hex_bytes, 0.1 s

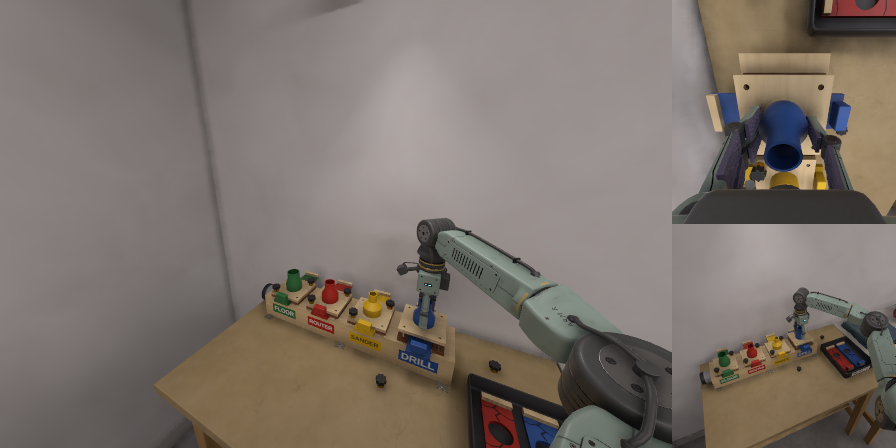R 248 427 524, 0 100 0, -45 0 -89, 56. Base. Camera 568, 0 29 96, 100 0 0

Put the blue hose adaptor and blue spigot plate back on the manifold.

806809806800800800904800800800
